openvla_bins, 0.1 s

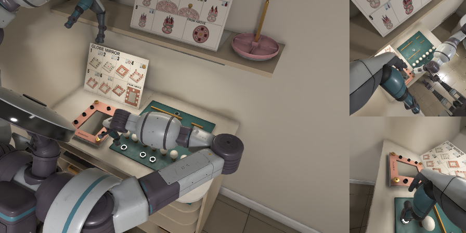R -309 113 1233, -2 70 71, -55 -60 58, 22, tips 25 30 132, 24 90 141, 8 55 91. L -337 -321 922, -30 95 8, -53 -10 -84, 119, tips 21 14 152, 30 -130 154, 6 -130 154. Base. Camera 1017, 3 -71 -70

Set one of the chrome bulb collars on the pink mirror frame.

138 133 128 128 122 122 57 128 128 128 128 128 128 128 128 128 128 128 128 128 128 128 255 128 128 128 128 128 128 128 128 128 128 128 128
